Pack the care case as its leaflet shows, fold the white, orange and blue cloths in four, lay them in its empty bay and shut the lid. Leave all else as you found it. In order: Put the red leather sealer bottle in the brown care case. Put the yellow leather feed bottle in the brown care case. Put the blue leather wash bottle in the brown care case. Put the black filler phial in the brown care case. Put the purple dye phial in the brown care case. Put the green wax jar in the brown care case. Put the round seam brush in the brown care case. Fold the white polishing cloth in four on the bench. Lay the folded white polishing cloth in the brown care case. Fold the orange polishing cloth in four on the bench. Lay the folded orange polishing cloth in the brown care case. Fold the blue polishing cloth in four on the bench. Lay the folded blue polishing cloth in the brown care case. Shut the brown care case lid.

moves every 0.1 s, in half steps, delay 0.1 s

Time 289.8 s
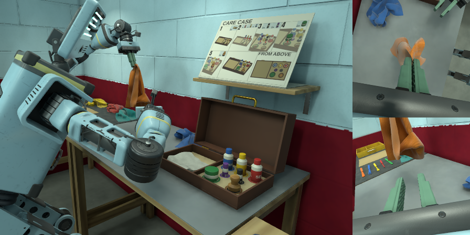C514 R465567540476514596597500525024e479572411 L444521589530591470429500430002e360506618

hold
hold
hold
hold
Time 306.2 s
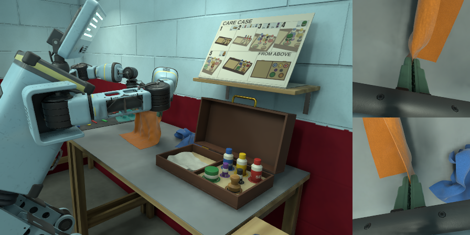C514 R480584569489599513578500562002e482541485 L441587611511598486423500436002e359534629

R507534503504506497500 L522526515502506501500
R495530496506502492500 L522526515503506499500
R486530487508500488500 L522526515501504498500
R479528483510500487500 L520526514500504500500
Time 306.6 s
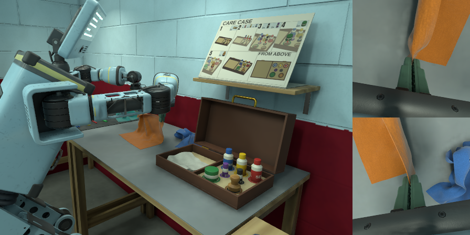C514 R481591569494598517580495559002e484544482 L446593614511599487421500439002e363537628

R475528482510500489500 L514524509500504500500
R475526482508500488500 L504524500501504498500
R477528483509500486500 L492524494e494502504
R477528483510500487500 L482524487502500496500
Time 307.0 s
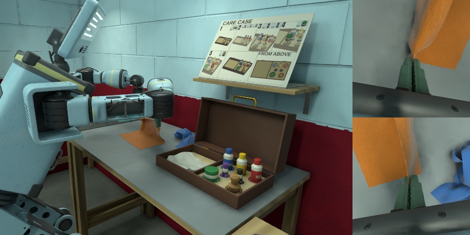C514 R476597565503597524579483559002e487547475 L448599615511598486419501441002e365539628

R475526482510500489500 L479524483502500496500
R474524481508500488500 L477524483504500497500
R474524481509500486500 L477522483504500500500
R474526481509500486500 L475520482505500503500
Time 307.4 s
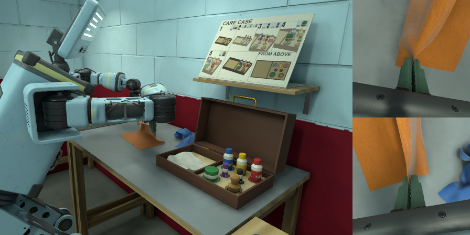C514 R471602561512594531577472557002e488549470 L444604612513598489420504440002e360541630

R474524481509500486500 L475518482507500503500
R475520482508500488500 L477516483507500503500
R483516485506500492500e502502492 L484512488505500503500
R489510490504500495500 L490508493
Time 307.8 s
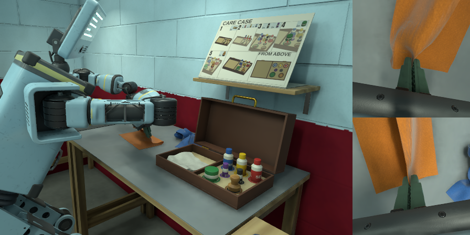C514 R465607557520591537574461555002e489551468 L439607608511599493420505441002e358541630

L495504497502500501500
R498502499
hold
hold
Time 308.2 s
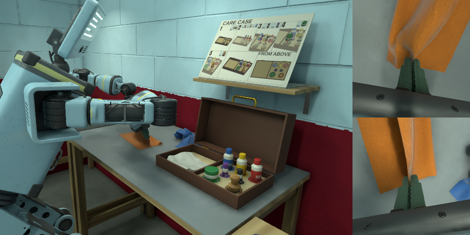C514 R465608556521590538574460554002e489551467 L438608607510599495420505440002e358541630

hold
R500500500501500498500 L499500497
R498502499 L497500496499502502500
R495502497501500498500 L495500496497502505500
R494502495502500496500 L492500494495500506500
R494504495 L490500493494500508500
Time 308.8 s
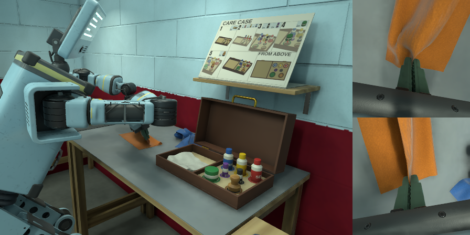C514 R464608556522590538573459554002e489551467 L437608606508599493419502441002e359541630

R494504495501500498500 L490500493494500508500
R494504495502500496500 L490500493494500508500
R492504494 L490502493496500509500
R492502494502500496500 L488502492495500511500
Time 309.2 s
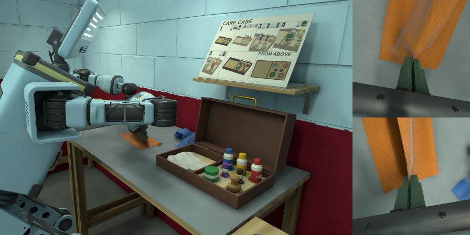C514 R462609555524589539572456554002e489552467 L435608605502599489420495441002e360541630

R494502495 L488500492493500510500
R492504494504500497500 L491500491494500508500
R492504494 L490500493494502508500
R494502495502500496500 L490500493494502508500
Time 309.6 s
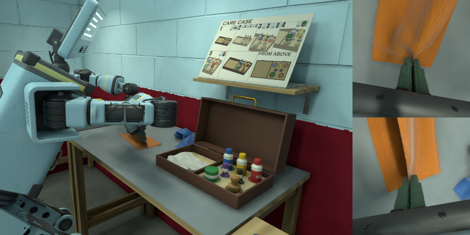C514 R461610554526587541571454553002e489553467 L432608603495599485420487441002e361542629

R493502497 L490500493495500511500
R493502497502500496500 L490502493495500511500
R494504495 L490502493496500509500
R494506495504500497500 L494506495
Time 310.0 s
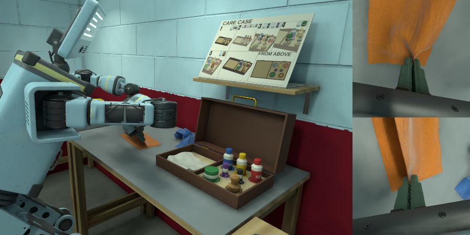C514 R459610553528586542570452552002e489554467 L430608602488597480421479442002e362542629

R494506495 L498514499501500503500
R495506496502500496500 L502520501506502501500
R495506497502500496500 L505520503508502497500
R493506497502500496500 L507516503507500494500e503496499
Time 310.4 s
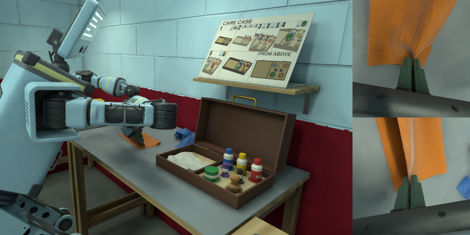C514 R458612552530585543569450551002e489555467 L430611601487598483421479442002e363543629

R495506497 L506512505508500493500
R497506496504500497500 L506508505508500493500
R497506496 L508508506508500493500
R496508498501500498500 L506510505506500492500
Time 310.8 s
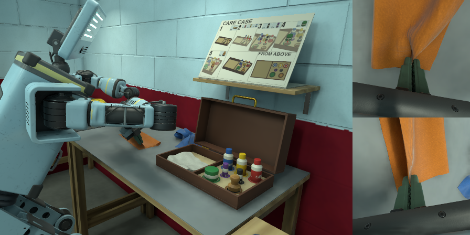C514 R457613551531584545569447550002e489557467 L432614603492599488420486441002e363543629

R496508498 L505508504506500492500
R498506499 L505506504504500495500
R500504500 L504504502504500497500
hold
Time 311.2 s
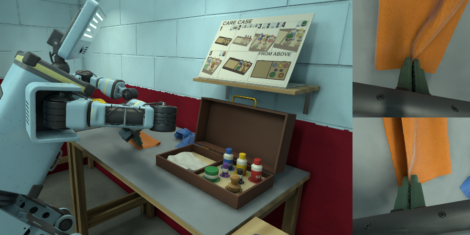C514 R456614551531584545568447551002e489557468 L433616603496600492420492441002e363543629

hold
hold
L500506500509500495500
L498514499515500492500
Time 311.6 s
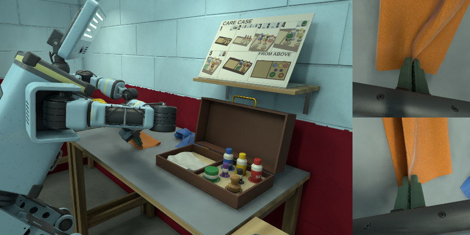C514 R456615551531584545568447551002e489557468 L433616604497600494420494440002e362543629

L498516499
R500500500500500500510 L498514499503500499510
R500500500500500500507 L498508499500500500507
R500500500500500500511 L495506497500500500513
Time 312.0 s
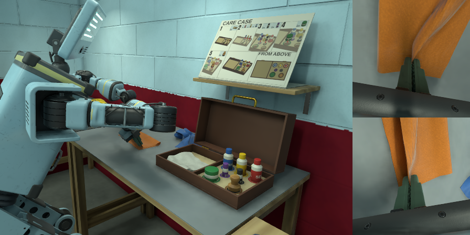C514 R456615551531584545568447551010e489557468 L433618603500600500420500440002e362543629

L493506497
L493506497500500500519
L494506495
R500500500 L492506494499502502513
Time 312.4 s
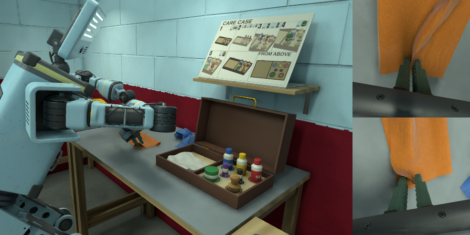C514 R456615551531584545568447551015e489557468 L432618603501600500420501440020e361543629

R497496496 L491506496
R494490493e501488498 L493506497500500500507
R492484489e502482496 L493506497
R491482487 L493506497500500500506
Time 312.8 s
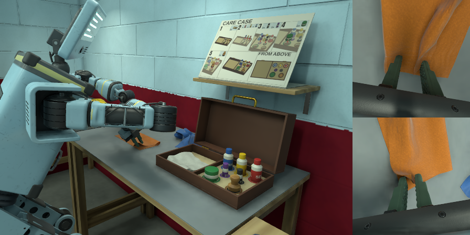C514 R455613550531584545568447551015e489555467 L430618602500600500419500441033e361543629

R489480486 L491506496
R489480486 L493506497
R493488492 L495506497
hold
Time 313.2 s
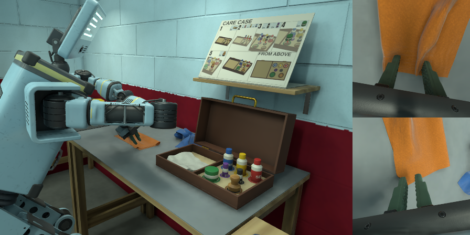C514 R453609546531584545568447551015e489553466 L429618601501600500419501441039e360543630

R500500500
hold
R500498500 L498504499
R499494502 L498500499
R498488504 L498494499
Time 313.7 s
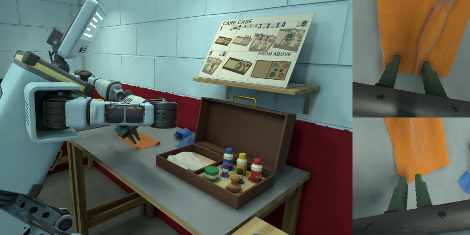C514 R453609546531584545568447550015e489553466 L429618601500600500419500441039e360543630

R496476505 L498480499
R495466506 L500468500
R495462506 L500464500
R495462506 L500464500
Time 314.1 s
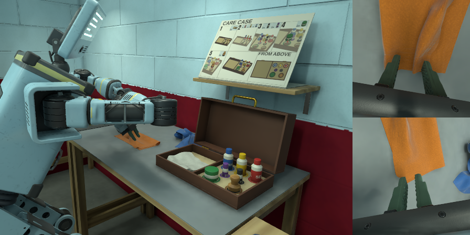C514 R452603547531584545568447551015e489550468 L429614601500600500419500441039e359540630

R496472505 L500472500
R496484503 L500484500
R499494502 L500494500
R500498500
